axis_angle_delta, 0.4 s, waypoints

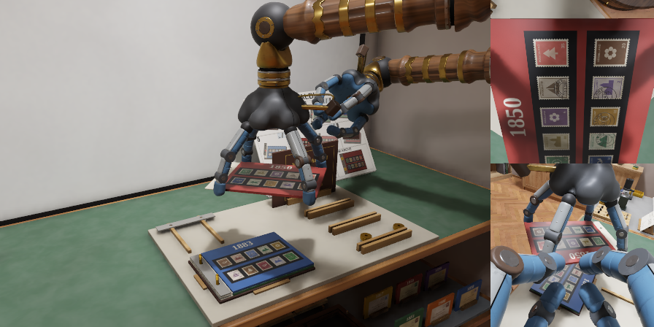R 589 -123 282, -33 91 -26, 82 15 -55, 29, tips 0 -24 179, 23 0 179, 0 24 179, -24 0 179. L 527 57 201, 0 0 -100, -100 3 0, 195, tips 0 117 173, 116 0 175, 1 -115 175, -117 1 175. Base. Camera -116 474 506, 82 -45 -34, -49 -87 -2

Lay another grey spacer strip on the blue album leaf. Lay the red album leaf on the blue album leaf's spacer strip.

right position: 3.4 -1.5 -0.9; rotation: -0.56 -0.63 0.53 21.4; gripper: 2.9; thumb: 0.0 0.0 -0.1; index: 0.0 0.0 0.0; middle: 0.0 0.0 0.0; ring: -0.1 0.0 0.0
left position: 0.3 0.2 -7.2; rotation: 0.02 -0.02 1.00 28.0; thumb: 0.0 -0.8 0.3; index: -1.1 0.5 0.4; middle: -0.4 1.0 0.4; ring: 1.1 -0.3 0.4
base: 0.0 0.0 0.0
